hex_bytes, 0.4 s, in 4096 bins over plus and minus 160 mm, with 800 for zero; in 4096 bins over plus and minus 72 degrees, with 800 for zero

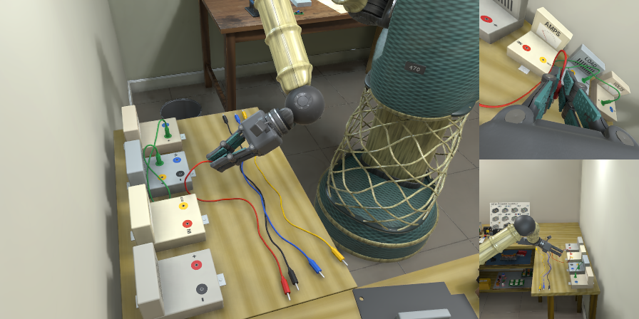R -48 578 623, -83 52 -22, -42 -31 85, 11. Base. Camera 688, 0 68 73, 100 0 0

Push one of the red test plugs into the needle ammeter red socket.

A9E4B28C9772A859C6FFF800800800
